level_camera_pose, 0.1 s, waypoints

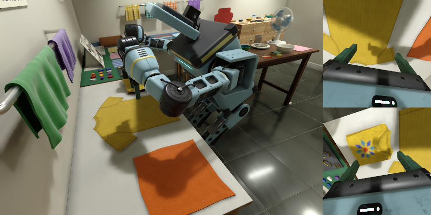R -189 379 1091, 0 100 0, 33 0 -94, 110. L -146 376 702, 0 100 0, 34 0 -94, 110. Base. Camera 1349, -3 56 83, 100 5 0
R453595523500600500533500406110 L464594426500600500534500406110 B500500500

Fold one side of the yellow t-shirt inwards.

R449595520500600500533500406100 L465595430500600500534500406101 B501500500
